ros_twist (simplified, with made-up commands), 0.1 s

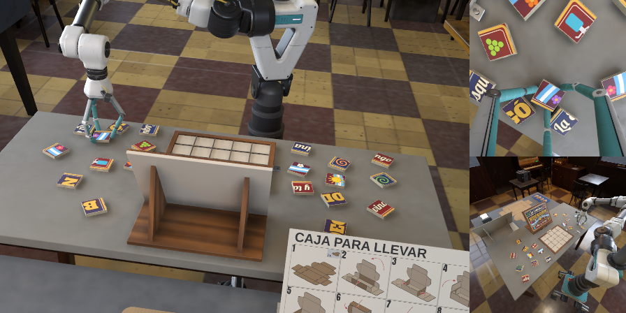R 205 -632 14, 0 0 -100, -27 -96 0, 55, tips 0 -31 198, 31 17 199, -32 17 199. Base. Camera 1759 -685 936, -80 26 -54, 27 96 6

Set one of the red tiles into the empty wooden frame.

twist: {linear: {x: 0.022, y: 0.049, z: 0.102}, angular: {x: 0.01, y: 0.00, z: 0.28}}
gripper: {position: 0.040}
thumb: {thumb_x: 0.000, thumb_y: 0.000, thumb_z: 0.000}
index: {index_x: 0.000, index_y: 0.000, index_z: 0.000}
middle: {middle_x: 0.000, middle_y: 0.000, middle_z: 0.000}
cmd_vel: {linear: {x: 0.000, y: 0.000}, angular: {z: 0.00}}
